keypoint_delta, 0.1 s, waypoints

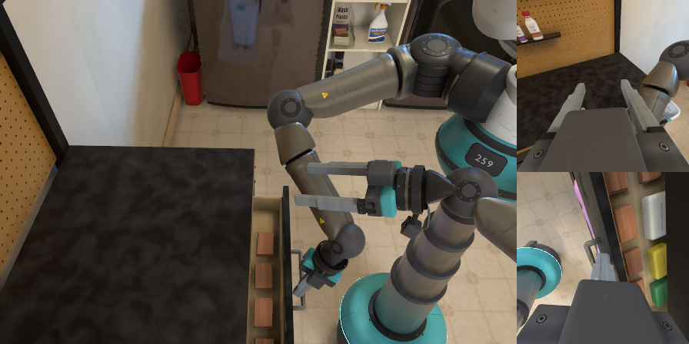R 96 885 428, -33 95 0, -87 -30 39, 0. L 83 504 428, -89 32 33, 35 0 94, 60. Camera 949, 0 74 67, 100 0 0

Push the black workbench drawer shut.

R429500505496500500489496504 L498500501500500499500501499
